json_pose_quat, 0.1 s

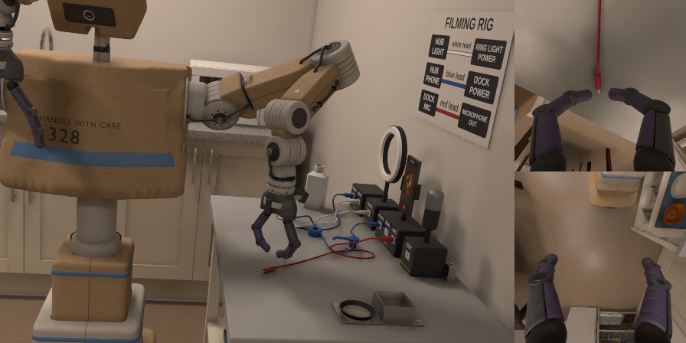R 391 -120 297, 0 0 -100, 0 100 0, 126, tips 0 -74 146, 0 74 147. L 252 411 44, 0 0 -100, 79 62 0, 22, tips 0 19 130, 0 -19 131. Base. Camera 1356 180 533, -95 15 -26, 13 99 11
{"right": {"position": [0.391, -0.120, 0.297], "rotation": [0.001, 0.000, -1.000, 0.001], "gripper": 0.126, "thumb": [0.000, -0.074, 0.146], "index": [0.000, 0.074, 0.147]}, "left": {"position": [0.252, 0.411, 0.044], "rotation": [0.001, -0.437, -0.900, -0.001], "gripper": 0.022, "thumb": [0.000, 0.019, 0.130], "index": [0.000, -0.019, 0.131]}, "base": [0.000, 0.000, 0.000]}

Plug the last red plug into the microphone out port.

{"left": {"position": [0.252, 0.411, 0.041], "rotation": [0.001, -0.436, -0.900, -0.002]}}
